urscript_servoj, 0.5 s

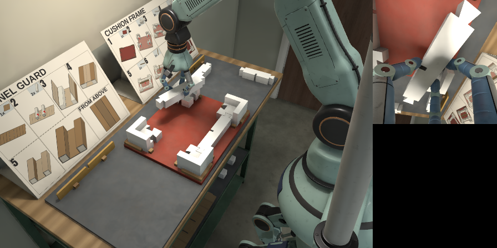R joints 6 22 100 0 49 9, 476 -55 129, -1 -1 -100, 96 -27 0, 43, tips 0 -34 147, 24 14 146, -23 14 146. Torso joints 255. Base. Camera -5 645 782, 39 -60 -70, -85 -53 -1
servoj([0.1077, 0.3888, 1.7485, 0.0076, 0.8550, 0.1602])
rq_move(178)
set_thumb([0.000, -0.034, 0.147])
set_index([0.024, 0.014, 0.146])
set_middle([-0.023, 0.014, 0.146])
set_torso([0.255])
set_base([0.000, 0.000, 0.0000])

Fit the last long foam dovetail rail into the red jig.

servoj([-0.0068, 0.4831, 1.6877, 0.0032, 0.8166, -0.0061])
rq_move(205)
set_thumb([0.000, -0.029, 0.146])
set_index([0.023, 0.011, 0.145])
set_middle([-0.023, 0.012, 0.146])
set_base([0.000, 0.000, -0.0001])
